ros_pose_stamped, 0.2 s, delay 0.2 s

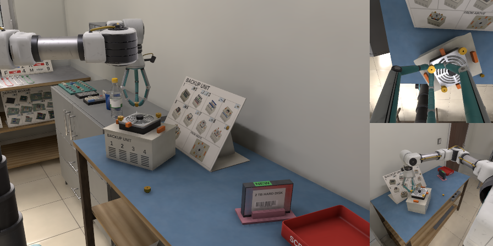R 560 -69 1026, 0 0 -100, -48 -88 0, 16, tips 0 -14 198, 13 7 199, -12 7 199. Base. Camera -35 -1371 1463, 50 79 -35, 85 -53 1
pose: {position: {x: 0.5603, y: -0.0685, z: 1.0265}, orientation: {x: -0.969, y: 0.248, z: 0.000, w: 0.001}}
gripper: {position: 0.0163}
thumb: {thumb_x: 0.0000, thumb_y: -0.0143, thumb_z: 0.1979}
index: {index_x: 0.0131, index_y: 0.0074, index_z: 0.1985}
middle: {middle_x: -0.0123, middle_y: 0.0072, middle_z: 0.1986}
base: {forward: 0.0000, left: 0.0000, turn_left: 0.000}

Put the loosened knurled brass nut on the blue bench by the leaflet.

pose: {position: {x: 0.5602, y: -0.0560, z: 1.0302}, orientation: {x: -0.940, y: 0.340, z: 0.001, w: 0.001}}
gripper: {position: 0.0011}
thumb: {thumb_x: 0.0000, thumb_y: -0.0087, thumb_z: 0.1965}
index: {index_x: 0.0005, index_y: 0.0018, index_z: 0.1944}
middle: {middle_x: -0.0015, middle_y: 0.0024, middle_z: 0.1945}
